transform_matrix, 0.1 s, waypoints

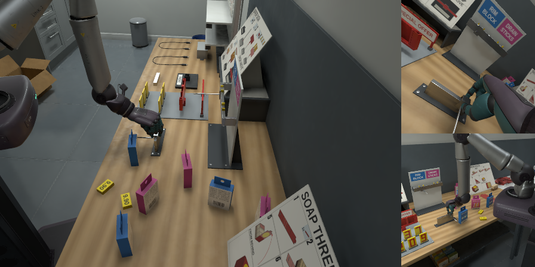R 503 46 70, 20 -8 -98, 91 -35 21, 3, tips 15 35 124, 16 61 125, 7 44 65, -10 41 57, -21 41 52. Camera 382 -717 702, 29 72 -63, 94 -34 4
matrix: 0.361 0.911 0.198 0.503 0.933 -0.353 -0.077 0.046 0.000 0.212 -0.977 0.070; gripper: 0.003; thumb: 0.015 0.035 0.124; index: 0.016 0.061 0.125; middle: 0.007 0.044 0.065; ring: -0.010 0.041 0.057; little: -0.021 0.041 0.052

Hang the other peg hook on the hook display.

matrix: 0.361 0.909 0.207 0.517 0.933 -0.351 -0.084 0.038 -0.003 0.223 -0.975 0.139; gripper: 0.000; thumb: 0.016 0.049 0.119; index: 0.018 0.049 0.121; middle: 0.007 0.045 0.063; little: -0.021 0.041 0.051
